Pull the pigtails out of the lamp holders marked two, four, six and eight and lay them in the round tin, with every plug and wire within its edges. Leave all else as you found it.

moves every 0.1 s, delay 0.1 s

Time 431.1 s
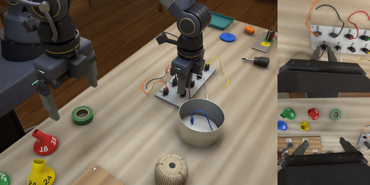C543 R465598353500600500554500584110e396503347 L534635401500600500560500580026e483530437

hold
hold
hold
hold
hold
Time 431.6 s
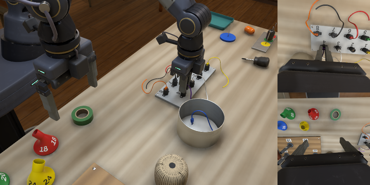C543 R465598353500600500554500584110e396503347 L535635401500600500560500580009e483530437

hold
L499497500
L499495500
L499488500
L499478500
L499463500
L498453500
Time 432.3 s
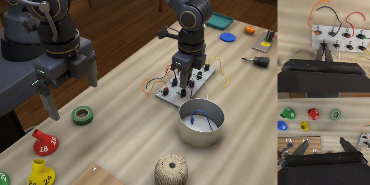C543 R465598353500600500554500584110e395503347 L534629401500600500560500580009e481527438

L499446498
L498445493
L498453479
L497464463
L496481451
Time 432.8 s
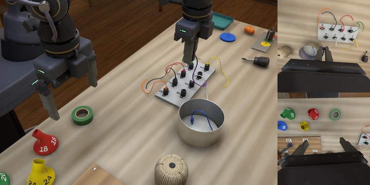C543 R465598353500600500554500584110e396503347 L534603395500600500560500580009e474519440

L495493448
L496499455
L497500468
L498500484
hold
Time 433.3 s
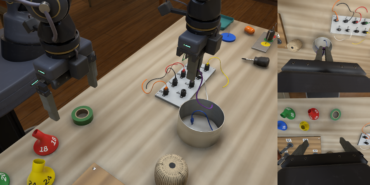C543 R465598353500600500554500584110e396503347 L533600373500600500560500580009e475525425

L499499500
hold
hold
hold
hold
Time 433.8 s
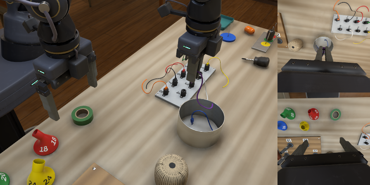C543 R465598353500600500554500584110e395503347 L533600373500600500560500580009e475525424

hold
L500510500
L501523499
L501536499
L502543498
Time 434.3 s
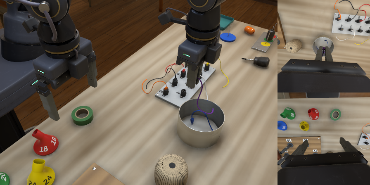C543 R465598353500600500554500584110e396503347 L533606372500600500560500580009e476527423

L503545498
L503544497
L503539497
L503532497
L503527497
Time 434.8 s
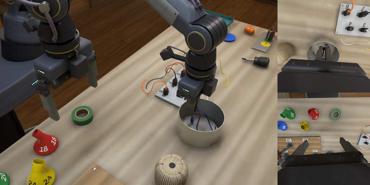C543 R465598353500600500554500584110e396503347 L535629371499600500560500580009e482537419

L502522498500500499517
L500513499
L499504500
hold
hold
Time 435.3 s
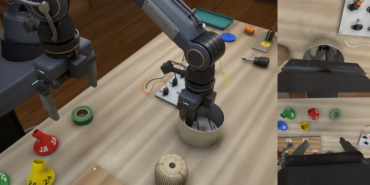C543 R465598353500600500554500584110e395503347 L536637370500600500560500580020e484543417

hold
hold
hold
L499488500
L499476501
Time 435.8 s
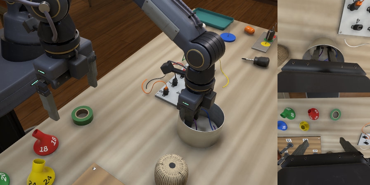C543 R465598353500600500554500584110e395503347 L536637370500600500560500580026e484543417

L499462504
L499456510
L500465525
L500479541
L500491552
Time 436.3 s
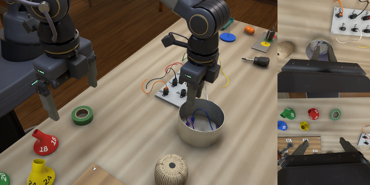C543 R465598353500600500554500584110e396503347 L536619377500600500560500580026e480533423

L500496554
L500499554
L500499554
L500499553
L500501552
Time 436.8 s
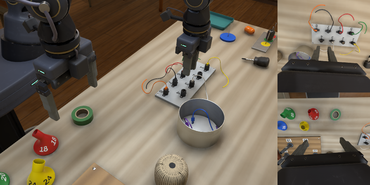C543 R465598353500600500554500584110e396503347 L537618406500600500560500580026e478523440

L499512546e501500526
L499524537
L499531523
L499530508
L499524501
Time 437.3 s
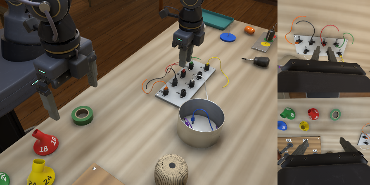C543 R465598353500600500554500584110e396503347 L538628425500600500560500580026e479523452

L499517500500500500500
L499507500
hold
hold
hold
L499499499500500500474
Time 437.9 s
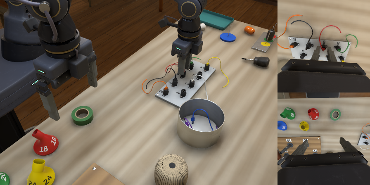C543 R465598353500600500554500584110e396503347 L538635425500600500560500580026e482527451

hold
hold
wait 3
L499498500
L499496500
L499491500
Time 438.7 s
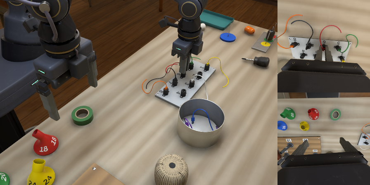C543 R465598353500600500554500584110e395503347 L538635425500600500560500580009e482527451

L499484500
L499471500500500499500
L499459499499500498500
L499450497498500498500
L500447494498500498500
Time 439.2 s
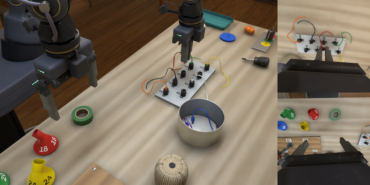C543 R465598353500600500554500584110e395503347 L538621424502600499560500580009e477521453

L501450483499500498500
L502457468499500498500
L504470455499500498500
L506484447498500498500
L506495443498500498500
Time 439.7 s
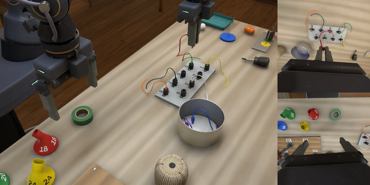C543 R465598353500600500554500584110e396503347 L539600409505600496560500580009e471515450

L506499443498500498500
L505499442498501497500
L505499443498500497500
L505499444498500497500
L506499443
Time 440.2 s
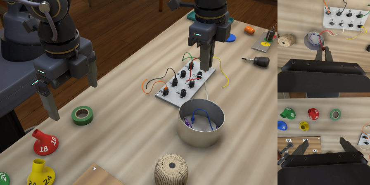C543 R465598353500600500554500584110e396503347 L543599379509599493560500580009e476523433

L505499450499500498500
L503500461
L502499478499500499500
L500499491
hold
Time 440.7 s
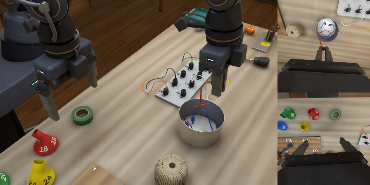C543 R465598353500600500554500584110e395503347 L545599359511599492560500580009e479536415

hold
hold
hold
hold
hold
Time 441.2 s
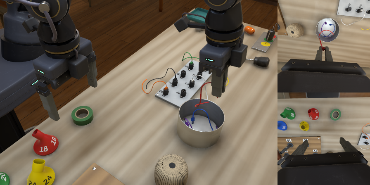C543 R465598353500600500554500584110e395503347 L545599359511599492560500580009e479537415

L499500501
hold
L499499501
hold
L499501501
L499510501501500501500
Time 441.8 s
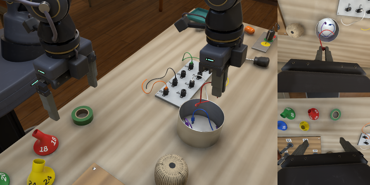C543 R465598353500600500554500584110e395503347 L545599359511599492560500580009e479537415

L498522501
R499500500 L498536502501500502500
L499543503502500502500
L499547504502500502500
L499544504501500502500
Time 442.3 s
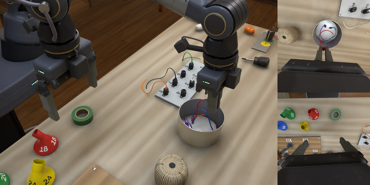C543 R465598353500600500554500584110e395503347 L545616360508600495561500580009e481542414

L498538505501500502500
L498534505502500502500
L498528504502500502500
L499523504502500502517
L499514503
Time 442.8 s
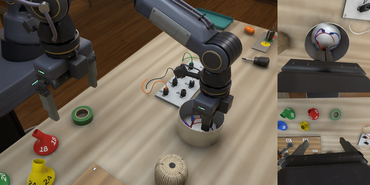C543 R465598353500600500554500584110e395503347 L545635362503600498561500580009e485552412

hold
hold
hold
hold
hold
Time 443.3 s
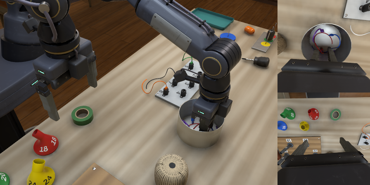C543 R465598353500600500554500584110e395503347 L545637363503600498561500580026e485555412

hold
L499487501
L498474502
L496460504
L492456510
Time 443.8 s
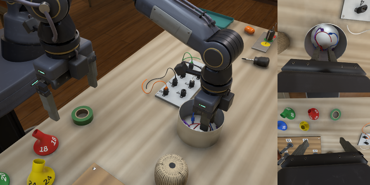C543 R465598353500600500554500584110e395503347 L544630363503600498561500580026e485551412

L484464525500500501500
L476481539
L472492547501500501500
L470497549501500501500
L470499547e488471537
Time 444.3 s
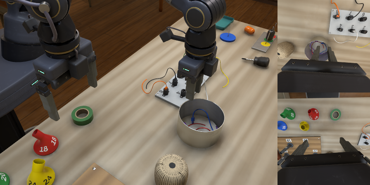C543 R465598353500600500554500584110e395503347 L534618380502600499561500580026e479530426

L471501547501500502500e488475535
L473510544e491483527
L477522538e496492518
L485530522501500501500e504504506
L493532509
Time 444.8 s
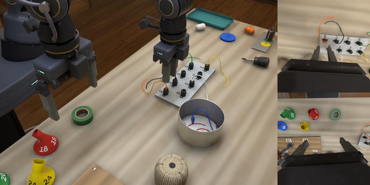C543 R465598353500600500554500584110e396503347 L522624402501600499561500580026e474518442

L498527501
L499518500
L499507500
L499502500
hold
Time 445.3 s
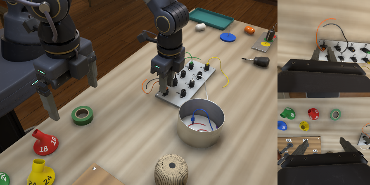C543 R465598353500600500554500584110e396503347 L521635403500600500561500580026e477522440

hold
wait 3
L499499499
hold
hold
hold
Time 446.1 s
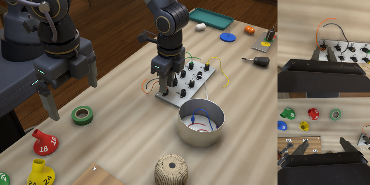C543 R465598353500600500554500584110e396503347 L521635403500600500561500580026e477522440

L499499500500500500474
hold
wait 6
L499498500
L499497500
L499492500
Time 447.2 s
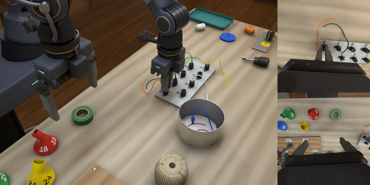C543 R465598353500600500554500584110e396503347 L521635403500600500561500580009e477522440

L499485500
L499474500499500499500
L500463499499500498500
L501453498498500497500
L501447496498500497500
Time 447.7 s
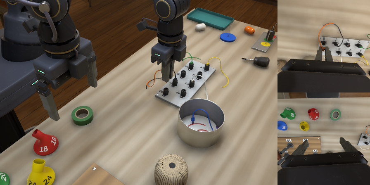C543 R465598353500600500554500584110e395503347 L521622402502600499561500580009e473517443

L506449490498500497500
L513455479498500497500
L521466467498500497500
L526481459498500497500
L530492454497500496500
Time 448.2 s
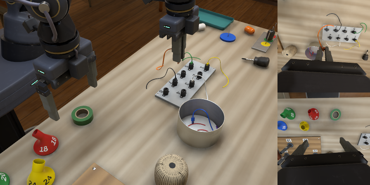C543 R465598353500600500554500584110e396503347 L528600392507600495561500580009e467512444

L530497453497500496500
L529499455497500496500
L529500455497500496500
L526500460498500497500
L519500470
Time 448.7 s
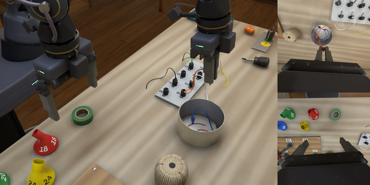C543 R465598353500600500554500584110e395503347 L544599368513599490561500580009e477526426

L512499481
L505499492
L500499499
hold
hold
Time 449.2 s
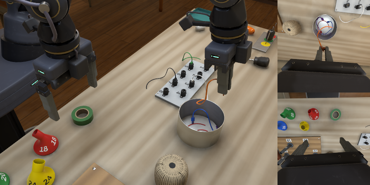C543 R465598353500600500554500584110e395503347 L549599361514599490560500580009e480537417

hold
hold
hold
L498500501
hold
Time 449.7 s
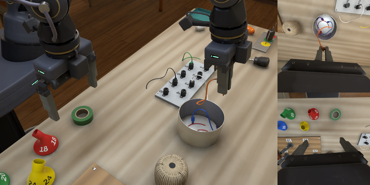C543 R465598353500600500554500584110e395503347 L549599361513599490561500580009e480537417

L499499501
hold
hold
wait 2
L498510501501500501500
L498523501502500502500
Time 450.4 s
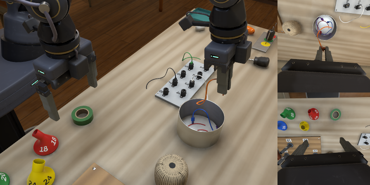C543 R465598353500600500554500584110e395503347 L549599361513599490560500580009e480537417

L498537501502500503500
L497543501502500503500
L496547503502500503500
L496544503502500502500
L495540503502500503500
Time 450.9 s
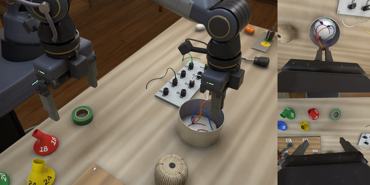C543 R465598353500600500554500584110e395503347 L548618362509599493560500580009e483545415

L494533503502500503500
L495528504502500503500
L496523503502500502517
L497513502
hold
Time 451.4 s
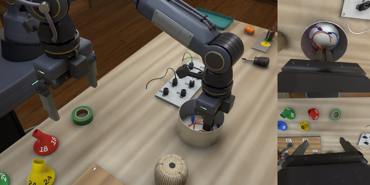C543 R465598353500600500554500584110e395503347 L546636363503600497560500580009e486554412

L499499500500500500500
hold
L499499500
hold
hold
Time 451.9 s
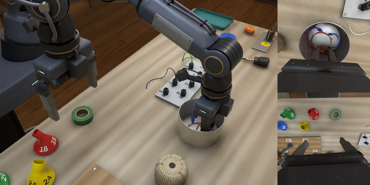C543 R465598353500600500554500584110e395503347 L546637363503600498560500580026e486555412

hold
hold
L498488501
L498476501
L498462500
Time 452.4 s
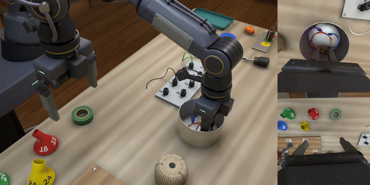C543 R465598353500600500554500584110e395503347 L546636363503600498560500580026e485554412

L498453501500500499534
L498448501
L498450501
L498459501
L498471501499500500500
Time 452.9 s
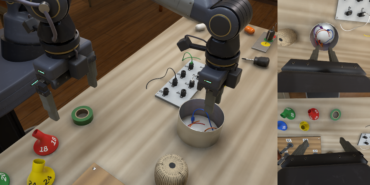C543 R465598353500600500554500584110e395503347 L545613363504600497560500580039e482544414

L499486501
hold
L499499500
hold
hold
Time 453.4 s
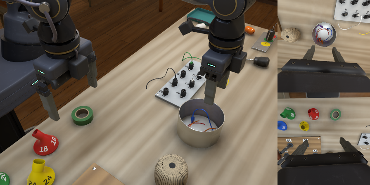C543 R465598353500600500554500584110e395503347 L545605364504600497560500580060e481542414

hold
hold
hold
hold
hold
